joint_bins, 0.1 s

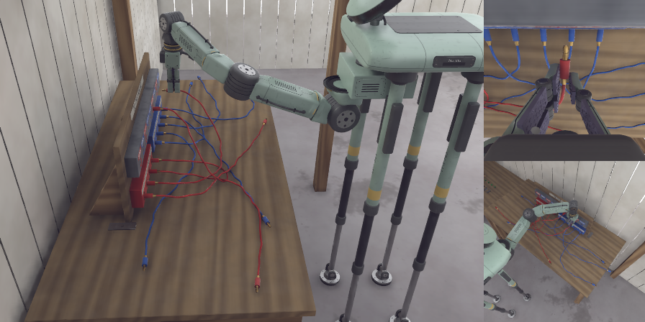R joints -11 110 82 61 -102 -105 -54, 802 -231 188, 4 0 -100, 0 -100 0, 12. Torso joints 577. Base. Camera 644 1397 938, -5 -83 -56, -100 5 1

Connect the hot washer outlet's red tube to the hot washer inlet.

128 128 128 128 128 128 128 0 128 128 128 128
